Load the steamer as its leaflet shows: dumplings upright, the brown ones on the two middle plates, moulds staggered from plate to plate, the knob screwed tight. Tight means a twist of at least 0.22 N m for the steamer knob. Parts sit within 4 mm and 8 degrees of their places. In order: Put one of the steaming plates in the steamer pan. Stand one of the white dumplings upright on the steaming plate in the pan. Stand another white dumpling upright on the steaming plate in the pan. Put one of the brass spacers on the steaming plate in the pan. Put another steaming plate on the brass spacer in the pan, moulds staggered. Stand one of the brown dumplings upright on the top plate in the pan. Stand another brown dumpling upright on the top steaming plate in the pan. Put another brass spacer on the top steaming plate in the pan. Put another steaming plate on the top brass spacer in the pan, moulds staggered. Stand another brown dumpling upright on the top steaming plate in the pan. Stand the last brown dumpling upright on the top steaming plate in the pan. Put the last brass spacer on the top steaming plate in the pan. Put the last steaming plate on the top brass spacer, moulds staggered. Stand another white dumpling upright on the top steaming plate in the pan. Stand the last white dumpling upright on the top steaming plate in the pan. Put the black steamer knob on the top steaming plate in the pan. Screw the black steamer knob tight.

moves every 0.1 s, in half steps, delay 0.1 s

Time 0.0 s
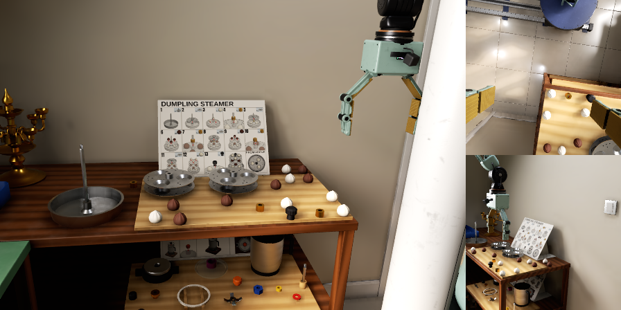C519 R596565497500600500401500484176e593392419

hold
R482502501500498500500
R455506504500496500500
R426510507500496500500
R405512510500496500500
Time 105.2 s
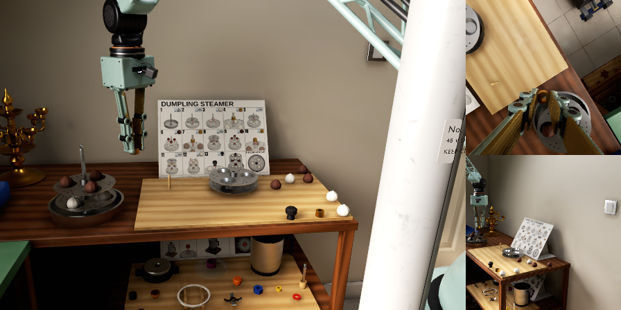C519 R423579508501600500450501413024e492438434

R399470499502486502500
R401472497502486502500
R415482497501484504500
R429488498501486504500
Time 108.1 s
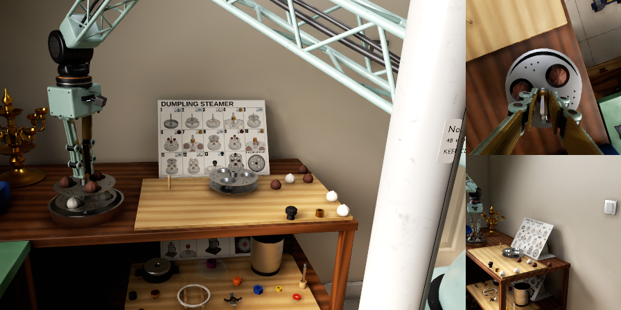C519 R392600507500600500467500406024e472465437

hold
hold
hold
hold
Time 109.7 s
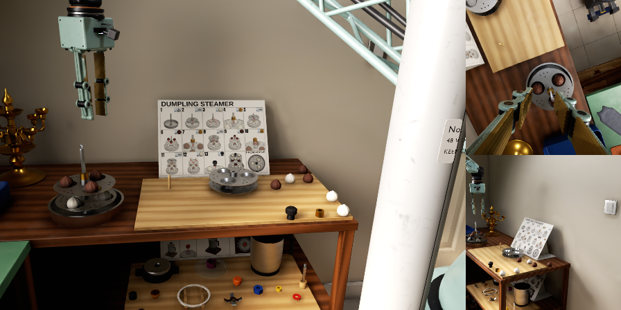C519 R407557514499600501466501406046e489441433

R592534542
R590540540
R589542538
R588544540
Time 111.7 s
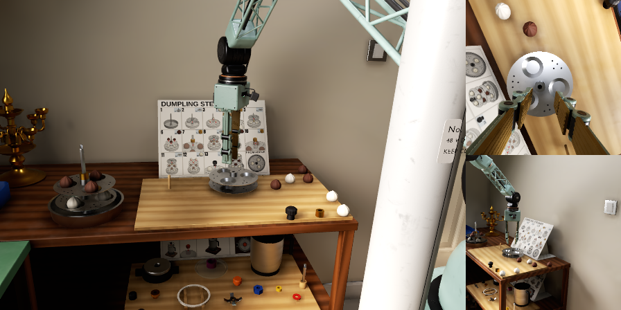C519 R499603555499600499465499406046e533447468

R510518504
hold
hold
hold
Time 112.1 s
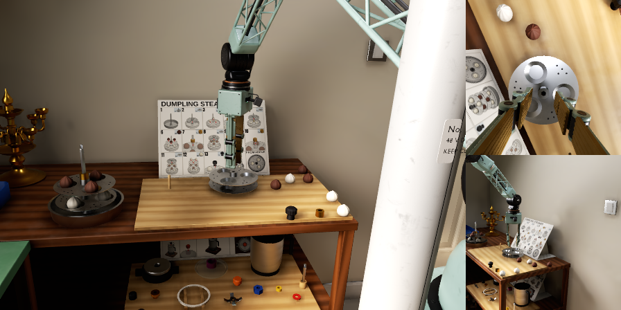C519 R501607556500600500465500406046e534449470

R500518500
R502534500500502500500
R502540500
R500532500
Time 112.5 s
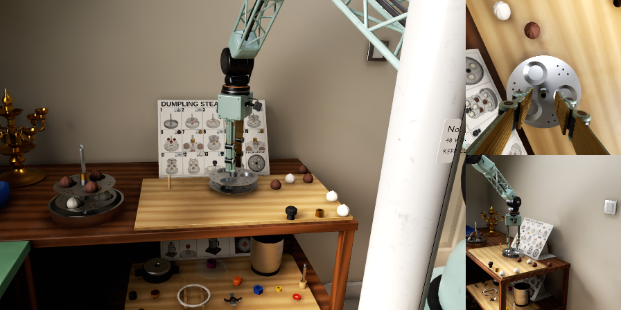C519 R501611556500600500464500407046e533451471

R500520500
R500510500
hold
R500502500
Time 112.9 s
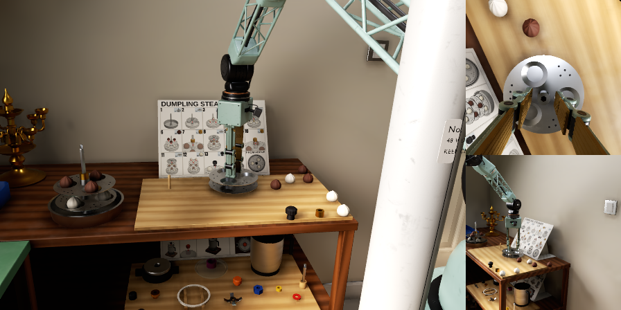C519 R501615556500600500464500407046e533454472

hold
hold
R500500500500500500469
hold
hold
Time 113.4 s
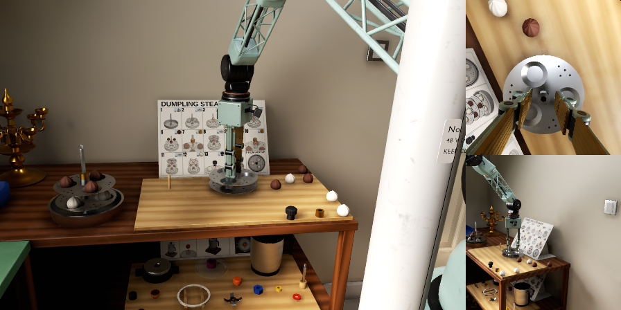C519 R501615556500600500464500407039e533454472

hold
hold
hold
R500498500
R500490500
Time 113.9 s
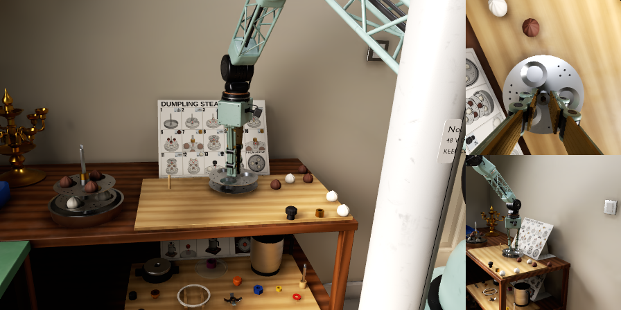C519 R501615556500600500464500407024e533454472

R500478500
R500466500
R500462500
R500468500
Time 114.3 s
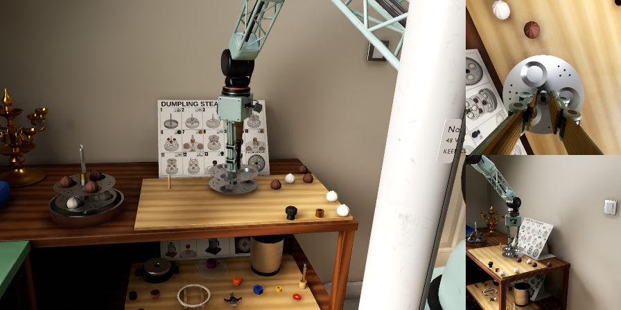C519 R501610556500600501464501407024e533451471

R500480500
R500490502
hold
hold
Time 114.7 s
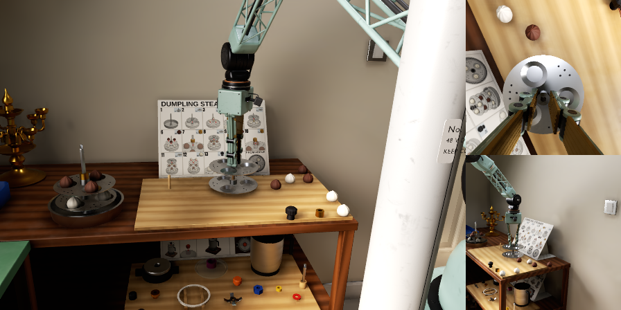C519 R501606557500600500464500407024e534449469

hold
R474488487
R446474474
R421462464
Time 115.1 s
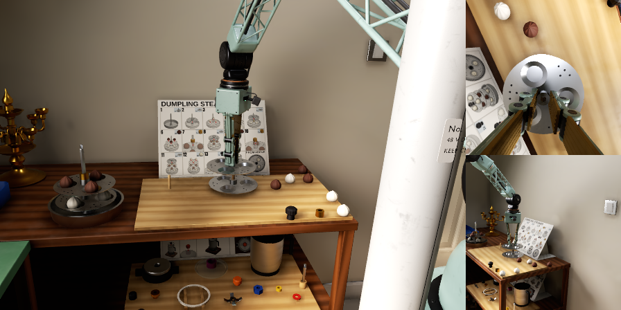C519 R497605555499600500464500407024e533448469

R410460460
R404460457498498500500
R406458457
R408456458
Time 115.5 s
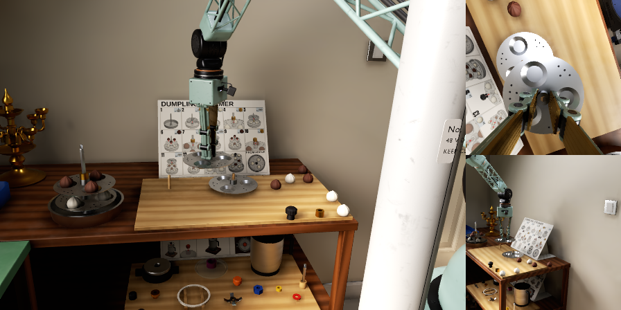C519 R475595544501600501464501407024e520443459

R406456459
R406458459
R406460457
R406458457
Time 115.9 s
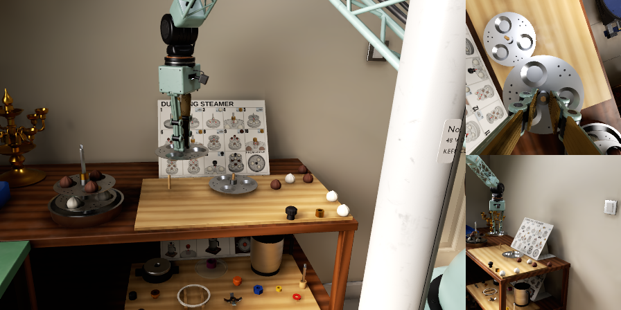C519 R457587536501600500464501407024e512441452

R406458459500498502500
R404458459
R406458457
R406458457
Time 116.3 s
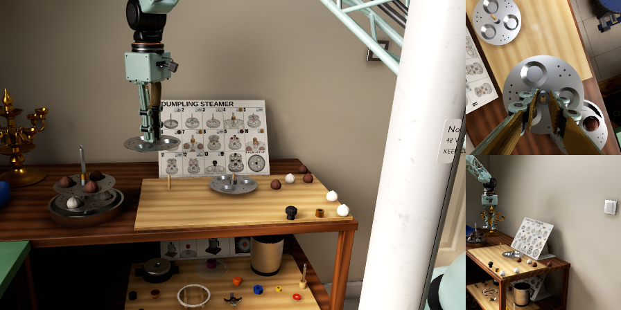C519 R433576526501600501465501406024e499440443

R406458459
R406460459
R404462457
R404468457500498502500
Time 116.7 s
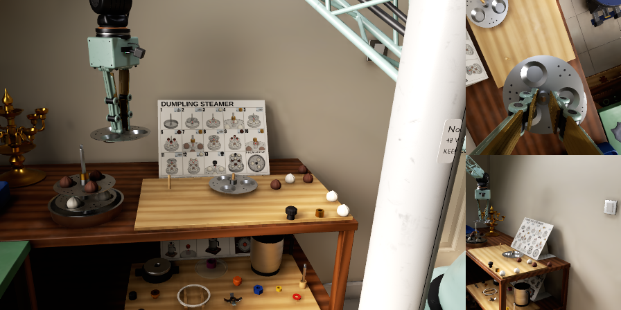C519 R412567516501600500465501406024e489443436

R406476459
R417496463
R436518471
R464528486
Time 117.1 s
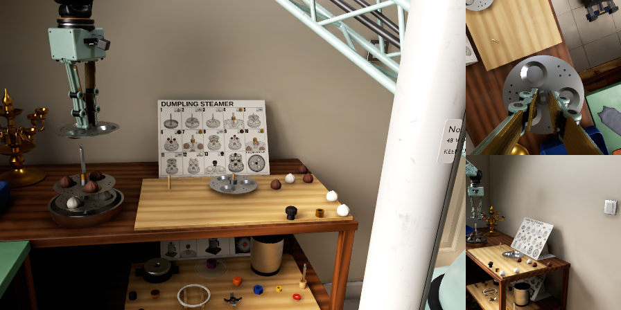C519 R395565508502600501466501406024e481448433

R487526494
R498514500
hold
R502498500
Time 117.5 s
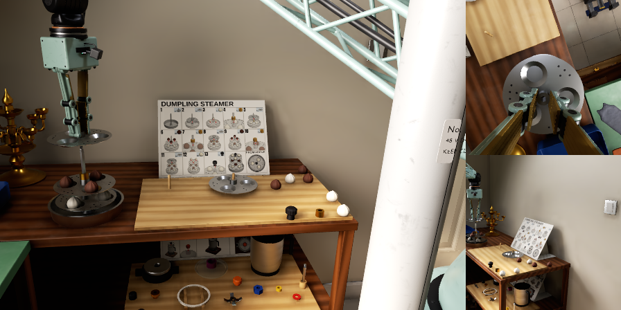C519 R392569507500600500466501406024e477452432

hold
hold
hold
R500510500
R500522500
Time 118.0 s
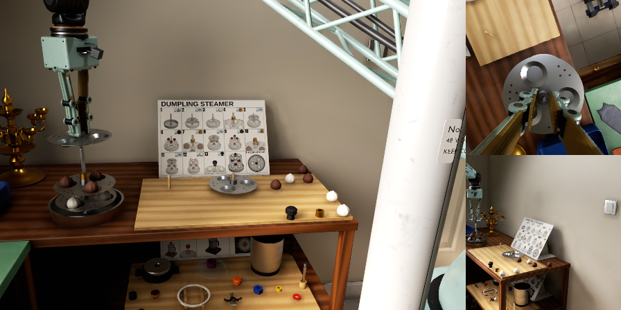C519 R392569507500600500466500406024e477452432

R500528500
R500524500
R498522500
R498520500
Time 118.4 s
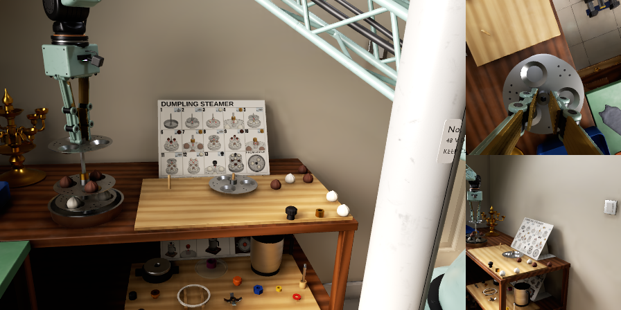C519 R392575507500600500466500406024e477454433

R500512500
hold
hold
R500526500
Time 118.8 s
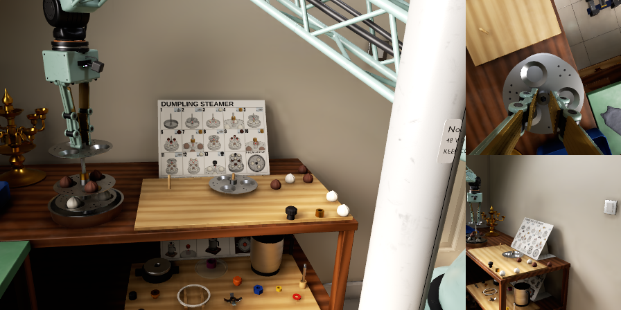C519 R392577507500600500466500406024e476455433

R500552500
R500566502
R500554500
R500540500
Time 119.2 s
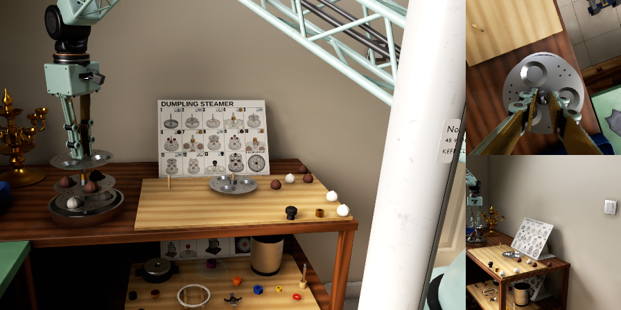C519 R392587507501600500466500406024e475459435

R500528500
R500512500
hold
hold
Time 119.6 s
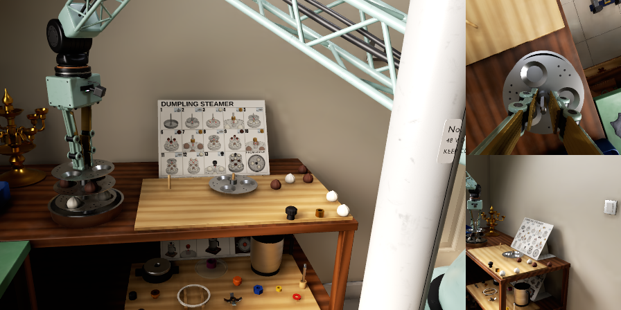C519 R392594507500600500466500406024e474462436

R500500500500500500536
hold
hold
hold
hold
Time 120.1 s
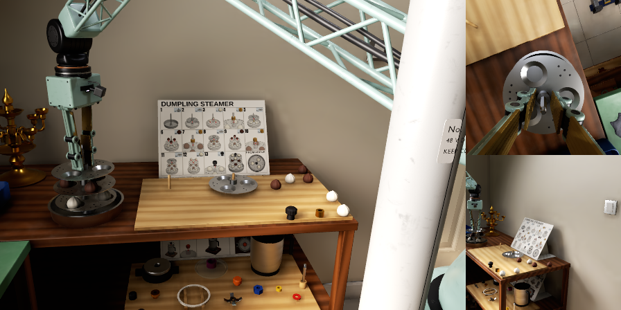C519 R392594507500600500466500406038e474462436

hold
hold
hold
R500484500
R500458500500504500500
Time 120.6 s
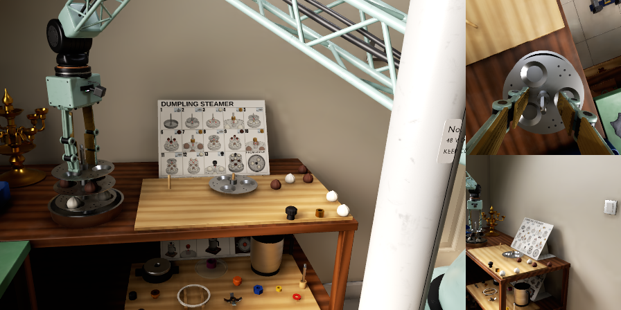C519 R392594507500600500466500406060e474462436

R500426500500510500500
R500406500500514500500
R506396501498516500500
R515394505498516500500
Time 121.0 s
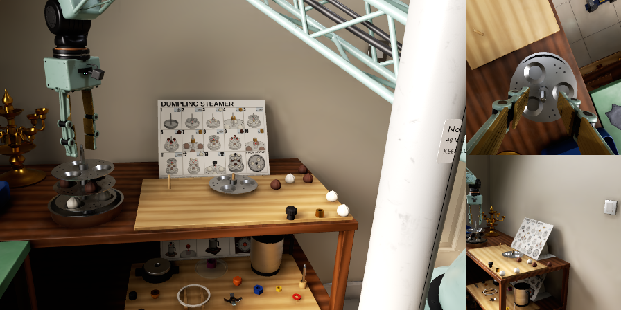C519 R392579507500600501460501408060e476455433

R536410512498514500500
R561430521498514498500
R582458529498516498500
R596490531498516500500
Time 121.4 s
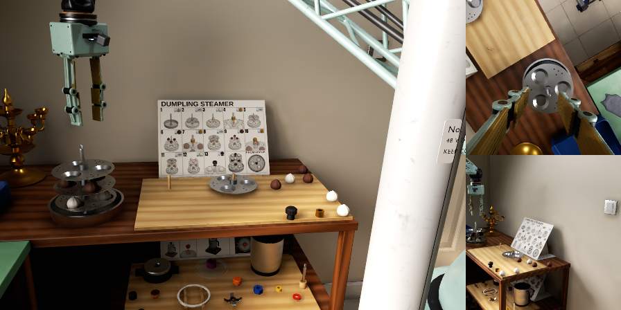C519 R402558510500600501448501415060e487440432

R600516532498516500500
R598528533498516498500
R596534531498516498500
R596534531500516498500
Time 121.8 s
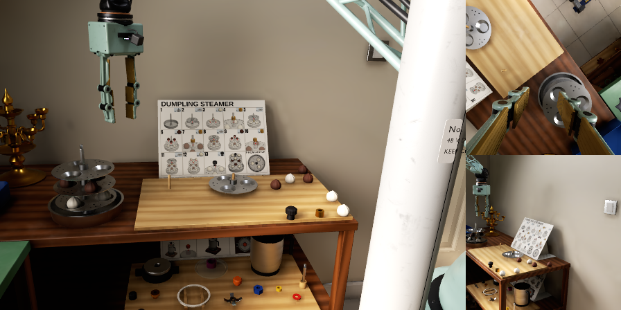C519 R424562518499600500438499422060e499433436

R596536531500516498500
R594536531500516498500
R596534531501514496500
R596534529501514496500
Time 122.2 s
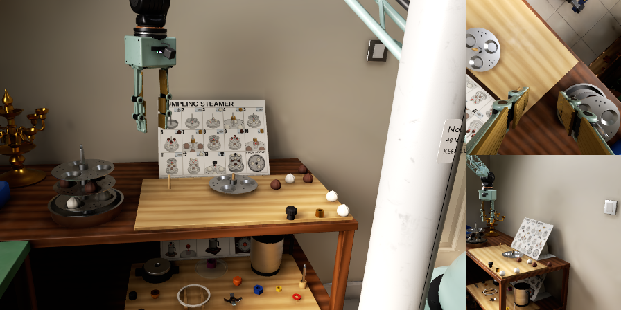C519 R445570524499600500429499430060e510430441

R596536531500516498500
R596536531500516498500
R596534531500516498500
R594536531500516498500
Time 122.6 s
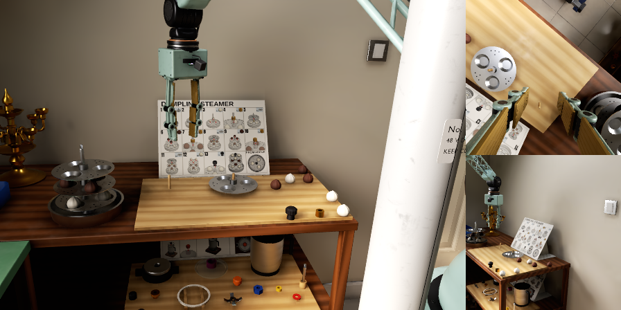C519 R464577531499600500422499438060e518429446

R596536531500516498500
R596536531500516498500
R596536531500516498500
R596536531501514496500
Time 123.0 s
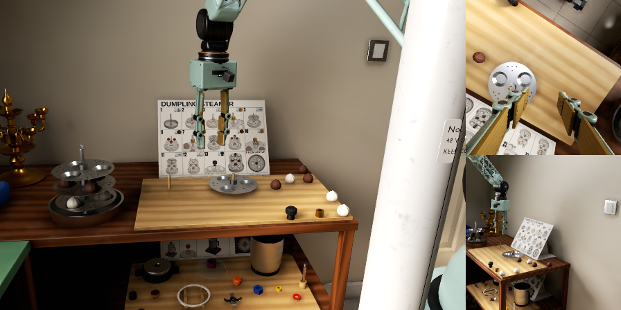C519 R488586538499600500414499449060e531431454

R596536531501514496500
R594536531500516498500
R596536531502516498500
R596536531502516498500
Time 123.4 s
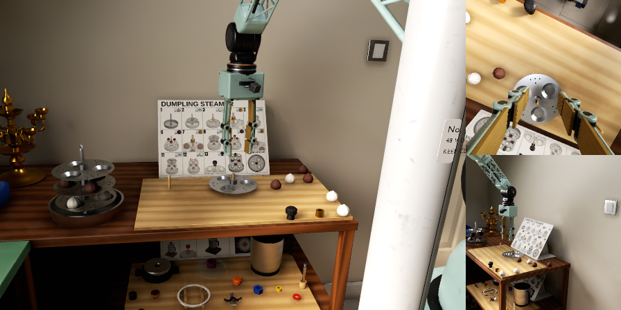C519 R506593544499600499409499459060e539433460

R593540528502516498500
R590542530502516498500
R581542526500516498500
R567544522501516496500
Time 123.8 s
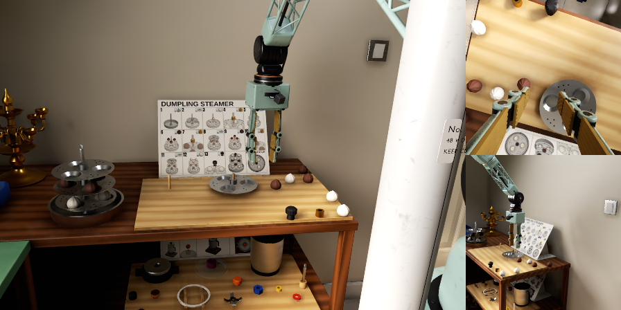C519 R527602551499600500405499470060e550438467

R544540514503512496500
R521530506502506498500
R510518502502504498500
hold
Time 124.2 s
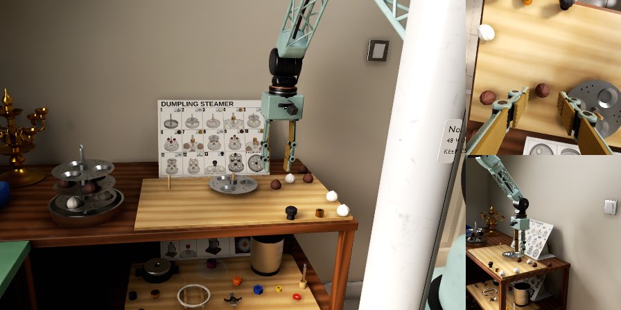C519 R538610554499600499402499479060e556444472

hold
hold
hold
R498520502
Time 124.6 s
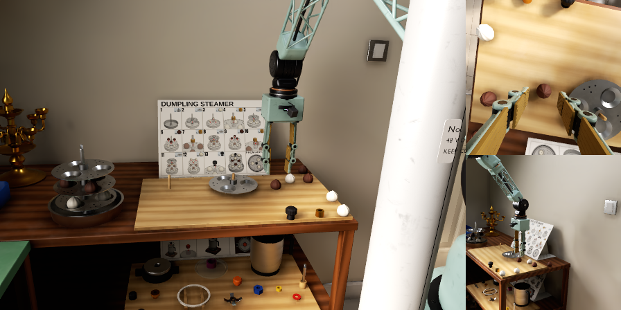C519 R538611555500600500402500480060e556444472

R498542502
R498554500
R500546498
R500532502
